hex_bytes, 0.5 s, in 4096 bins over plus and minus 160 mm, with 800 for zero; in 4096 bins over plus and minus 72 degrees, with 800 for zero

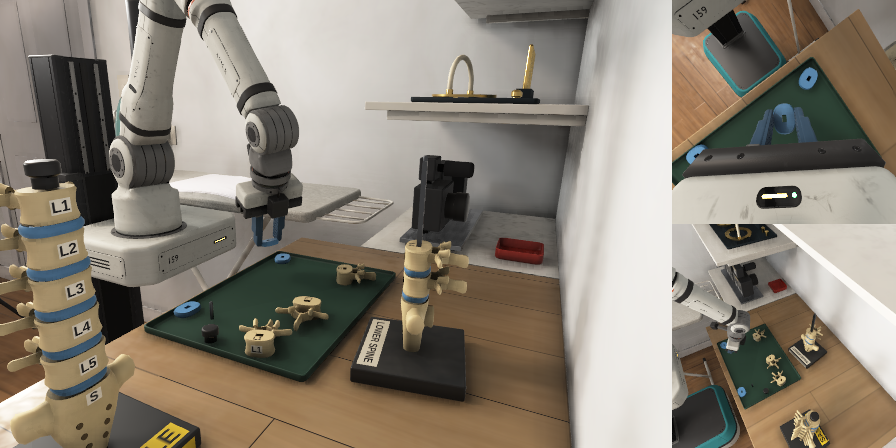R -128 255 792, -12 92 37, 84 -10 53, 29. Camera 1163, 0 28 96, 100 -1 0

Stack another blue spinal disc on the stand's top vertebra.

68E8EA5475E15FEA7FC12
